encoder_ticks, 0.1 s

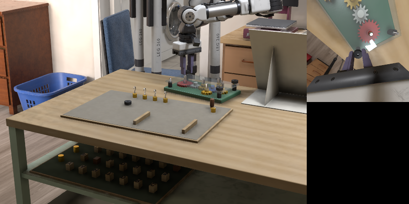R joints -36 103 86 134 -102 -84 -112, 527 -182 60, 0 0 -100, 24 -97 0, 24. Torso joints 609. Base. Camera 2339 -992 604, -89 33 -32, 35 94 -1
1636,3221,3023,3576,882,1093,776,24,609,0,0,2048

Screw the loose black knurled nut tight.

1640,3185,3008,3576,898,1057,1107,0,609,0,0,2048
